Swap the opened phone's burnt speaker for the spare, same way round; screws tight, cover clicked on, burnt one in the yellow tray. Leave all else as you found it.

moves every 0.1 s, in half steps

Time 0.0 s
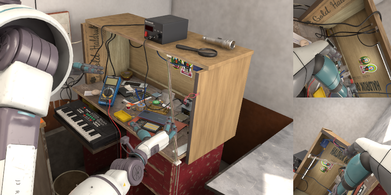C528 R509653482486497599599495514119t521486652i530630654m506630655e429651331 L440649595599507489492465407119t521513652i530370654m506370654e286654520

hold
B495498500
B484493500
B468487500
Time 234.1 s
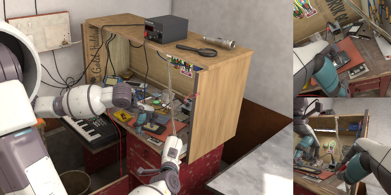C528 R530690498508550586536418545000t521543653i524570655m509556579e466663343 L504697533510599493439500421032t524479640i524407638m509446593e370666528

L515514490t500494494i501509498
L512514490t500492498
L514512489t500495500i500501499
L514514489t500499499i500503498m500500499
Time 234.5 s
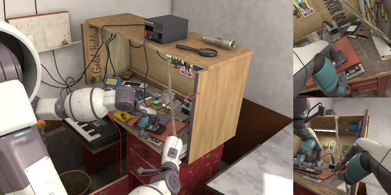C528 R530690498508550586536418545000t521543653i524570655m509556579e466663343 L508701530510599493439500421020t524471634i525415635m509446593e372667526

L514512489i500502500m500500501
Lt500498500m500500501
L502504499t500496500
Lt500496500
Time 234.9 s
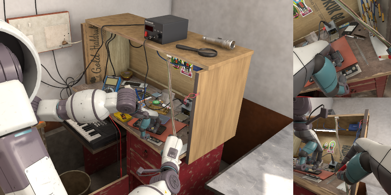C528 R530690498508550586536418545000t521543653i524570655m509556579e466663343 L509702529510599493439500421018t524469633i526417635m509446593e374667524

Lt500496500i500502500
Lt500498499i500504499m500500499
Lt500494498i501508497m500501496
Lt500499500i500499500m499500500
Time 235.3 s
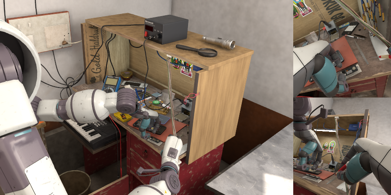C528 R530690498508550586536418545000t521543653i524570655m509556579e466663343 L509702529510599493439500421009t524464632i527423634m509446591e374667524

Lt500500501i500497501m500500501
hold
hold
L508502495
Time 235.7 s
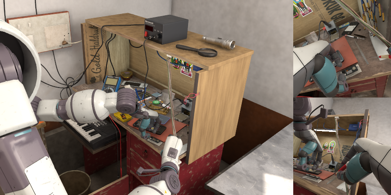C528 R530690498508550586536418545000t521543653i524570655m509556579e466663343 L509702529510599493439500421012t524465633i526419635m509446593e374667524

L517506489e516496499
L522506486
L520506487
L512508490
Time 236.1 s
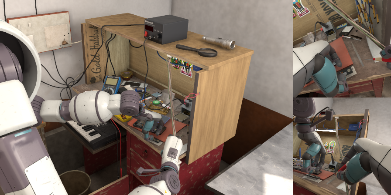C528 R530690498508550586536418545000t521543653i524570655m509556579e466663343 L513703527510599493439500421012t524465633i526419635m509446593e377667523

L507508496
L503508498
L502510499
L500512500
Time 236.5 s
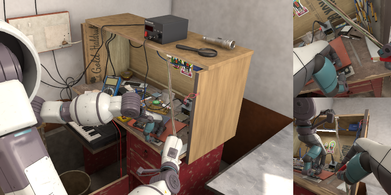C528 R530690498508550586536418545000t521543653i524570655m509556579e466663343 L514705526510599493439500421012t524465633i526419635m509446593e378667522

L500510500
hold
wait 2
L500502500
hold
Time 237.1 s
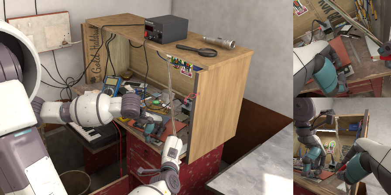C528 R530690498508550586536418545000t521543653i524570655m509556579e466663343 L514706526510599493439500421012t524465633i526419635m509446593e378667522

L500502500498500501500
hold
hold
Lt500498500i500502500
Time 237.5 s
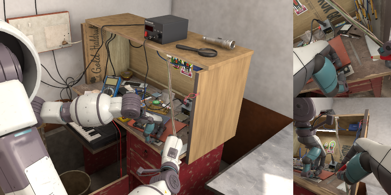C528 R530690498508550586536418545000t521543653i524570655m509556579e466663343 L514707526509599492439499421012t524465633i526419635m509446593e378667522

Lt500495500i500505500
hold
Li500505500
Li501505500
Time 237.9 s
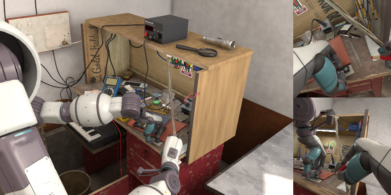C528 R530690498508550586536418545000t521543653i524570655m509556579e466663343 L514706526509599492439499421005t524460633i526424635m509446593e378667522

Lt500502500i500502500
Lt500500499i500501499m500500499
Lt500498498i500502498m500500496
hold
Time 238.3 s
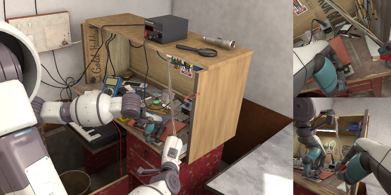C528 R530690498508550586536418545000t521543653i524570655m509556579e466663343 L514706526509599492439499421005t524461633i527425635m509446590e378667522

Lt501496499i501504499m500500496
Lm500500496
Lm500500496
Lm500500496
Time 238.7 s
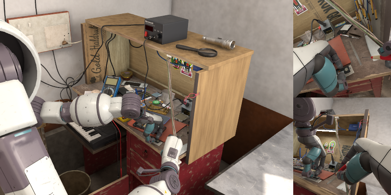C528 R530690498508550586536418545000t521543653i524570655m509556579e466663343 L514706526509599492439499421005t524461633i527426636m509446585e378667522

Lm500500496
hold
hold
L500494500m500499499
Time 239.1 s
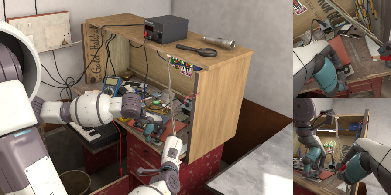C528 R530690498508550586536418545000t521543653i524570655m509556579e466663343 L514706526509599492439499421005t524461633i527426636m509446582e378667522

L500490500
L501486502500506500500
L503488508500514500500
L506488517500530500500
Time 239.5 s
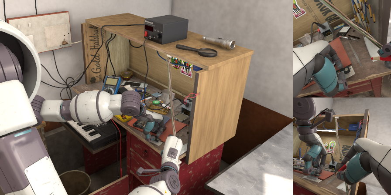C528 R530690498508550586536418545000t521543653i524570655m509556579e466663343 L514704527509599492434500425006t524461633i527426636m509445581e378667524

L511490524499544498500
L512490530499552498500e486460571
L512492530499554498500e492456572
L514490529499554498500e499452568
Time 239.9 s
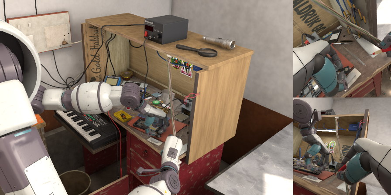C528 R530690498508550586536418545000t521543653i524570655m509556579e466663343 L517702532506599490412500453006t524461633i527426636m509445581e376659536

L513494527497554499500
L514494529497554499500
L514498529499554498500
L513502527499554498500
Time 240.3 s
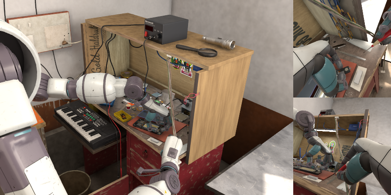C528 R530690498508550586536418545000t521543653i524570655m509556579e466663343 L519702537501599489401500490006t524461633i527426636m509445581e378650547

L514502529497554499500
L514504529497554499500
L516506528497554499500
L515510526500554500500
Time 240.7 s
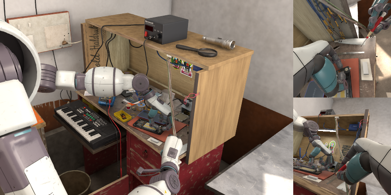C528 R530690498508550586536418545000t521543653i524570655m509556579e465663343 L522703543497599488404500528006t524461633i527426636m509445581e386641553

L514506525500550500500
L510502515498534501500
hold
L500500500500502500500
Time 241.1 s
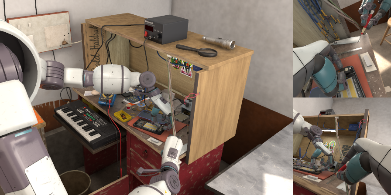C528 R530690498508550586536418545000t521543653i524570655m509556579e466663343 L523704546494599489411500546006t524461633i527426636m509445581e395637552

hold
hold
hold
hold
L499504498500498500500
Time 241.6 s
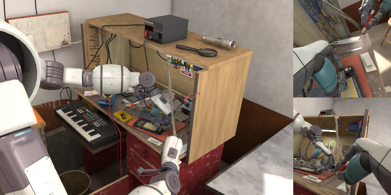C528 R530690498508550586536418545000t521543653i524570655m509556579e466663343 L523704546495599489411500546006t524461633i527426636m509445581e395637552

L498506497
L498506497500498500500
hold
hold
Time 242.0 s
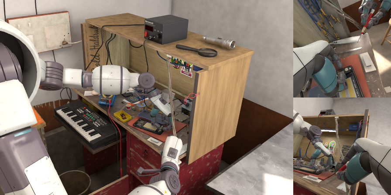C528 R530690498508550586536418545000t521543653i524570655m509556579e466663343 L523705545495599489411500545006t524461633i527426636m509445581e394638552

hold
L500502500
L502504499
L502506499
L500506500
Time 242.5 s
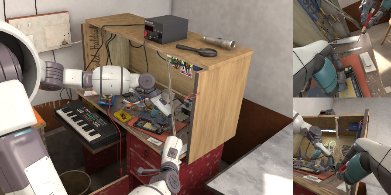C528 R530690498508550586536418545000t521543653i524570655m509556579e466663343 L523706545495599489411500545006t524461633i527426636m509445581e394638551

L498506501
L500506500
L500500500
hold
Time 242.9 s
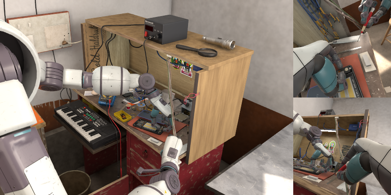C528 R530690498508550586536418545000t521543653i524570655m509556579e466663343 L523706545495599489411500545006t524461633i527426636m509445581e394638551

hold
hold
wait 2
Lt500497499i500503499
Lt500499500i500501500
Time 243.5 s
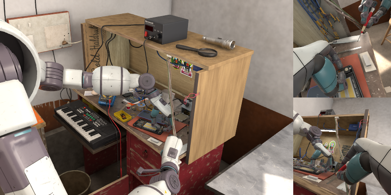C528 R530690498508550586536418545000t521543653i524570655m509556579e466663343 L523706545495599489411500545006t524461633i527426636m509445581e394638551

Lt500501500i500499500
hold
Lt500502500
Li500498500
Lt500503500i500497500
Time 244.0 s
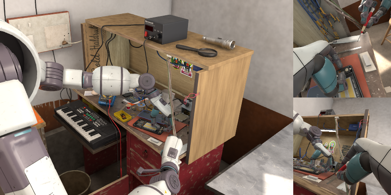C528 R530690498508550586536418545000t521543653i524570655m509556579e466663343 L523706545495599489411500545008t524463633i527424636m509445581e394638551

Lt500503500
hold
hold
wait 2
L498494501
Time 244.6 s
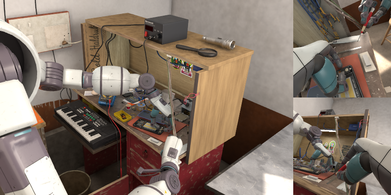C528 R530690498508550586536418545000t521543653i524570655m509556579e466663343 L523706545495599489411500545011t524465633i527422636m509445581e394638551

L498488501500494500500t500498500i500502500m500501512
L497488502500470500500t500495500i500505500
L493494500498442501500t500492500i500505500
L490498499498426501500t500496500i500504500
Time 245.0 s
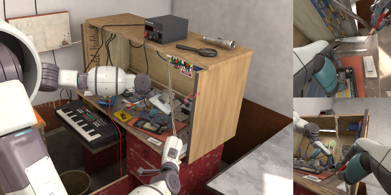C528 R530690498507550586536418545000t521543653i524570655m509556579e466663343 L522704546497599487402499519003t524459633i527427636m509446593e389640552

L491494501500422500500t500497500
L494496499502422499500t500498500
L496500498502422499500t500497500
L498504497502422499500t500500499i500502499
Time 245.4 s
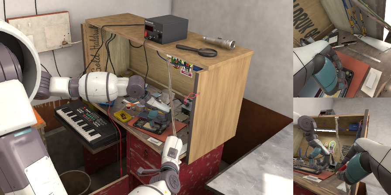C528 R530690498507550586536418545000t521543653i524570655m509556579e466663343 L521704546504599487406499465000t524457633i527428636m509446593e380648548

L497504499502422499500t500497498i501505498m500500497
L499504498503422501500t500501500i500501500m499500500
L499504498503426501500t500498500i500501500m499500500
L501504497503452501500t500499501i500497501m500500502
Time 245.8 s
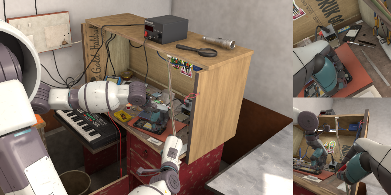C528 R530690498508550586536418545000t521543653i524570655m509556579e466663343 L521704546510599490436499423000t524456633i527430635m508446592e382658535

L502504499504480502500
L501500502
hold
hold
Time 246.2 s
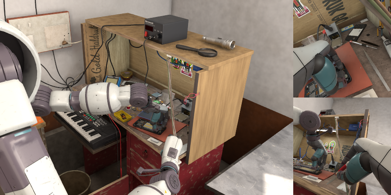C528 R530690498508550586536418545000t521543653i524570655m509556579e466663343 L521704546509599492439499421000t524455633i527428636m509446593e384659532

L502504499
L504506499
L504508499
L503506501
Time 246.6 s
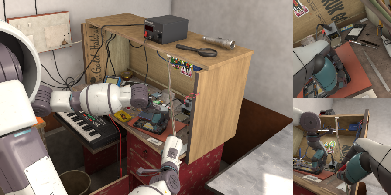C528 R530690498508550586536418545000t521543653i524570655m509556579e466663343 L522705546509599492439499421000t524455633i527428636m509446593e385659532

L500506500
L500506500
L500508500
L500508500i499500500
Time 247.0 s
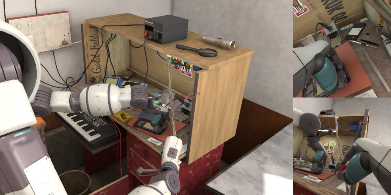C528 R530690498508550586536418545000t521543653i524570655m509556579e466663343 L522706546509599492439500421000t524455633i528428635m509446593e385659532

L500500500
hold
hold
hold
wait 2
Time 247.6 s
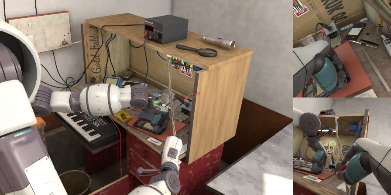C528 R530690498508550586536418545000t521543653i524570655m509556579e466663343 L522706546509599492439499421000t524455633i527429635m509446593e385659532

L500500500t500501500
L500490500t500501501
L501478497503500498500
L501466494517508494500
L501466490533518488500
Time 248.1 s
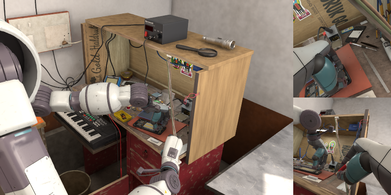C528 R530690498508550586536418545000t521543653i524570655m509556579e466663343 L522702546511599497437504422000t524456634i527428635m509446593e384659532

L501466490542524484500t500500499
L502466489544524483500
L506468491544524483500e467496519
L510472493544526483500
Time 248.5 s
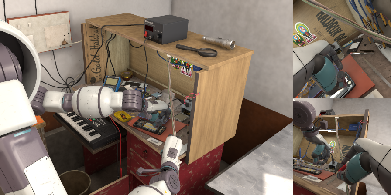C528 R530690498508550586536418545000t521543653i524570655m509556579e466663343 L523696545522596520429529437000t524456633i527428635m509446593e377660535

L512476497546526482500
L513480498546526482500
L516482499546526482500
L517484501546524482500e480496513
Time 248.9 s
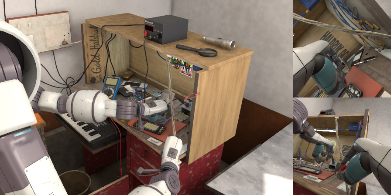C528 R530690498508550586536418545000t521543653i524570655m509556579e466663343 L527689546540579546425557467000t524456633i527428635m509446593e372659538

L518486502544526483500
L523486506544526483500
L538482514544524483500
L554478517541524483500e528490506
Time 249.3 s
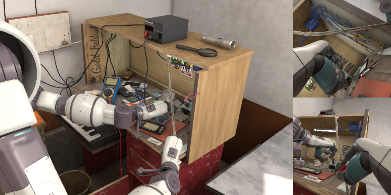C528 R530690498508550586536418545000t521543653i524570655m509556579e466663343 L533685547557557559429570500000t524456633i527428635m509446593e371658540

L567476523538522485500e544480509
L570480526533520488500e555474512
L574484526525516491500e565472508
L568486525517510494500e566470507
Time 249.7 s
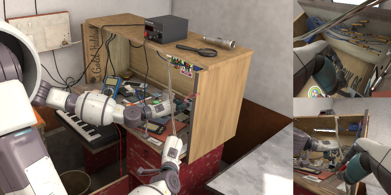C528 R530690498508550586536418545000t521543653i524570655m509556579e466663343 L547679552570537562437573527000t524456633i527428635m509446593e381654541

L546490516e545480504
L516494506502502499500e517490501
L500500500e500498500
Le498498501
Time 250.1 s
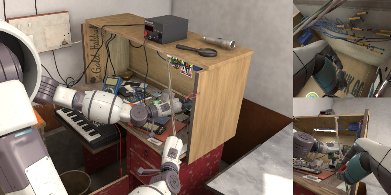C528 R530690498508550586536418545000t521543653i524570655m509556579e466663343 L553678554571534561439573530000t524456633i527428635m509446593e387651542

L500500500
hold
R502500499 L496500498
R502500492 L470504491497500502500
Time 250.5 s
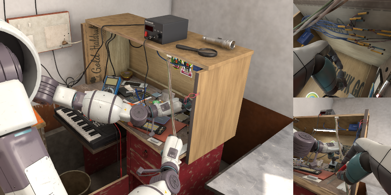C528 R530690498508550586536418545000t521543653i524570655m509556579e466663343 L553678554572534561439573530000t524456633i527428635m509446593e387651542

R500502486 L443512482491498508500
R500502481 L428518477481496515500
R500500481 L433518474471494519500e437512513
R504500481 L440524474466494525500e453492526
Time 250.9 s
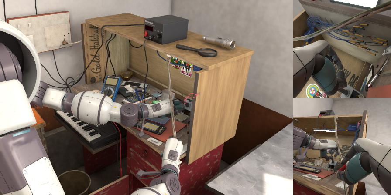C528 R530690495508550586536418545000t521543653i524570655m509556579e465662341 L540682549566548558432571520000t524456633i527428635m509446593e374655543

R505504482 L449530476464494528500e469476537
R505504482 L463528476460494531500e491464541
R501506483 L477528479459492532500e511458543
R500502488 L490526480457492533500e529454541
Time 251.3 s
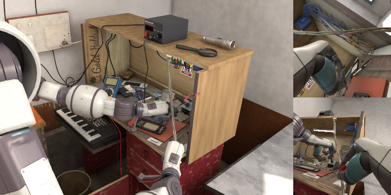C528 R531691491508550586536418545000t521543653i524570655m509556579e464661338 L532688544554570546420560502000t524456633i527428635m509446593e371649550

R501500494 L494528483455492534500e536452536
L497528485455492534500e540454532
L498528487457492533500e543456527
L501532490457494533500
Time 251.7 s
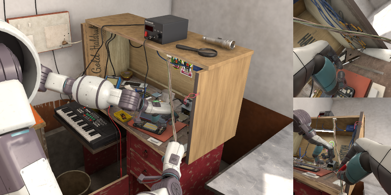C528 R531691490508550586536418545000t521543653i524570655m509556579e464661338 L529696540531593521408535480000t524456633i527428635m509446593e379641556

L502532496457494533500
L505534504457492533500
L506536506459492532500
L505524504471496521500
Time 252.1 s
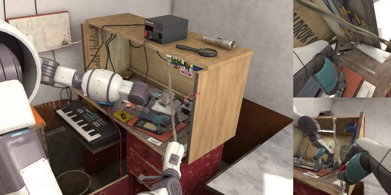C528 R531691490508550586536418545000t521543653i524570655m509556579e464661338 L529703538508599494405506469000t524456633i527428635m509446593e388634558

L501508502487498509500
hold
hold
hold
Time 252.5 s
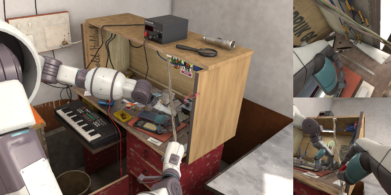C528 R531691490508550586536418545000t521543653i524570655m509556579e464661338 L529704538505599488405501468000t524456633i527428635m509446593e390633558

hold
R500500500
hold
hold
L506504494
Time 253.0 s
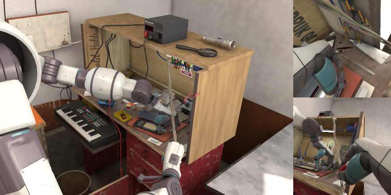C528 R531691490508550586536418545000t521543653i524570655m509556579e464661337 L529704538505599488405501468000t524456633i527428635m509446593e390633558

L511506488
R500500500 L513508487
L510508489
L506508494
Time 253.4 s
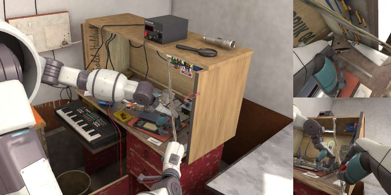C528 R531691490508550586536418545000t521543653i524570655m509556579e464661337 L531706536504599488405500468000t524456633i527428635m509446593e392634556

L502506496
L500502500
hold
hold
hold
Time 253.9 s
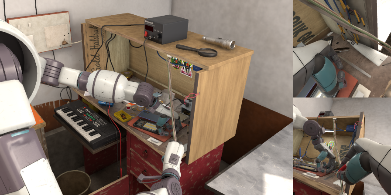C528 R531691490508550586536418545000t521543653i524570655m509556579e464661337 L531707536505599488405501468000t524456633i527428635m509446593e392635556

Rt501510497i501492498
L500502500
hold
L500504500
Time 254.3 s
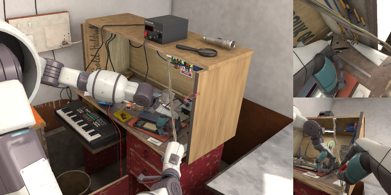C528 R531691490508550586536418545000t521544653i524571655m509556579e464661337 L531707536505599488405501468000t524456633i527428635m509446593e392635556

hold
L500504500
hold
L500504500
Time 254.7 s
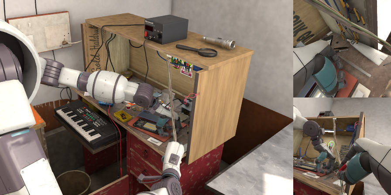C528 R531691490508550586536418545000t521544653i524571655m509556579e464661337 L531708536505599488405501468000t524456633i527428635m509446593e392635555

hold
L500504500
L500500500
hold
hold
Li500499500
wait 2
Lt500498500i500503500
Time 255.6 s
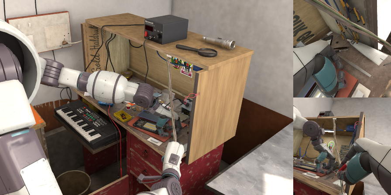C528 R531691490508550586536418545000t521544653i524571655m509556579e464661337 L531708536505599488405501468000t524456633i527428635m509446593e392635555

Lt500496500i500505500
Lt500496500
Lt500496500i501505500
Lt500497500
